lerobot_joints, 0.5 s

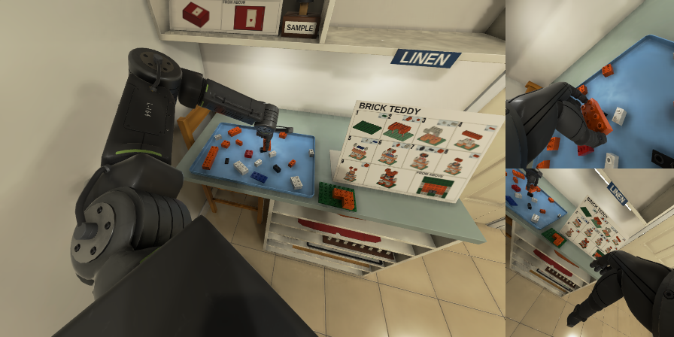R joints 4 98 29 142 101 -72 35, 351 -240 295, 0 0 -100, 92 39 0, 81, tips 13 -10 103, 18 89 104, 3 90 105, -11 90 102, -24 88 86. L joints 117 58 -140 103 56 -59 98, 551 382 82, 0 0 -100, -77 -64 -1, 38, tips 12 -6 104, 12 -76 106, 5 -37 56, -8 -34 51, -18 -33 46. Torso joints 633. Base. Head 43 49. Camera 110 53 540, 48 45 -75, 68 -73 0
{"right_j1.pos": 4.4, "right_j2.pos": 98.4, "right_j3.pos": 28.6, "right_j4.pos": 141.6, "right_j5.pos": 100.7, "right_j6.pos": -71.9, "right_j7.pos": 35.2, "right_grip.pos": 100, "right_thumb_x.pos": 12.6, "right_thumb_y.pos": -10.4, "right_thumb_z.pos": 103.3, "right_index_x.pos": 17.7, "right_index_y.pos": 89.0, "right_index_z.pos": 104.3, "right_middle_x.pos": 3.3, "right_middle_y.pos": 89.6, "right_middle_z.pos": 105.3, "right_ring_x.pos": -10.5, "right_ring_y.pos": 89.9, "right_ring_z.pos": 102.2, "right_little_x.pos": -23.7, "right_little_y.pos": 87.9, "right_little_z.pos": 85.7, "left_j1.pos": 116.9, "left_j2.pos": 57.6, "left_j3.pos": -139.9, "left_j4.pos": 102.7, "left_j5.pos": 55.9, "left_j6.pos": -59.4, "left_j7.pos": 98.4, "left_grip.pos": 47, "left_thumb_x.pos": 12.3, "left_thumb_y.pos": -5.7, "left_thumb_z.pos": 104.5, "left_index_x.pos": 12.3, "left_index_y.pos": -76.0, "left_index_z.pos": 105.8, "left_middle_x.pos": 5.3, "left_middle_y.pos": -36.5, "left_middle_z.pos": 56.0, "left_ring_x.pos": -7.9, "left_ring_y.pos": -33.6, "left_ring_z.pos": 50.5, "left_little_x.pos": -17.6, "left_little_y.pos": -33.0, "left_little_z.pos": 45.7, "t1.pos": 632.6, "forward.pos": 0.0, "left.pos": 0.0, "turn_left.pos": 0.0, "pan.pos": 42.9, "tilt.pos": 48.6}

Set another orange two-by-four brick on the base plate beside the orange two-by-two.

{"right_j1.pos": 4.5, "right_j2.pos": 98.3, "right_j3.pos": 28.6, "right_j4.pos": 141.7, "right_j5.pos": 100.7, "right_j6.pos": -72.0, "right_j7.pos": 35.2, "right_grip.pos": 100, "right_thumb_x.pos": 12.5, "right_thumb_y.pos": -10.3, "right_thumb_z.pos": 103.3, "right_index_x.pos": 17.8, "right_index_y.pos": 89.0, "right_index_z.pos": 104.3, "right_middle_x.pos": 3.3, "right_middle_y.pos": 89.6, "right_middle_z.pos": 105.3, "right_ring_x.pos": -10.6, "right_ring_y.pos": 89.9, "right_ring_z.pos": 102.2, "right_little_x.pos": -23.7, "right_little_y.pos": 87.8, "right_little_z.pos": 85.8, "left_j1.pos": 111.0, "left_j2.pos": 43.7, "left_j3.pos": -131.4, "left_j4.pos": 109.8, "left_j5.pos": 55.7, "left_j6.pos": -67.7, "left_j7.pos": 110.2, "left_grip.pos": 29, "left_thumb_x.pos": 13.8, "left_thumb_y.pos": -27.4, "left_thumb_z.pos": 102.4, "left_index_x.pos": 13.9, "left_index_y.pos": -53.5, "left_index_z.pos": 104.5, "left_middle_x.pos": 5.2, "left_middle_y.pos": -36.6, "left_middle_z.pos": 53.8, "left_ring_x.pos": -7.9, "left_ring_y.pos": -33.6, "left_ring_z.pos": 48.8, "left_little_x.pos": -17.6, "left_little_y.pos": -34.1, "left_little_z.pos": 43.4, "t1.pos": 632.6, "forward.pos": 0.1, "left.pos": -0.1, "turn_left.pos": 0.0, "pan.pos": 42.8, "tilt.pos": 48.7}
